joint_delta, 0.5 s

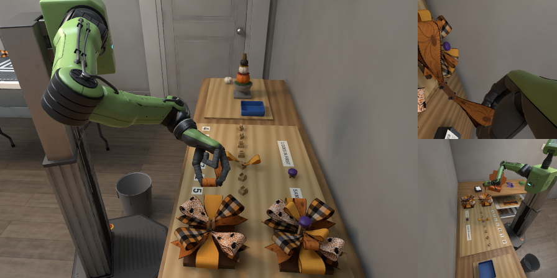R joints -38 85 129 -92 67, 343 -525 1103, -16 -73 -67, 91 -37 19, 25, tips 15 26 124, 23 67 125, 6 63 125, -10 44 55. Torso joints 860. Base. Camera 196 -1073 1593, 21 81 -54, 97 -25 0

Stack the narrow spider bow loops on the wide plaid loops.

R393500358783627485t501510498i499493499m500498499r500500500
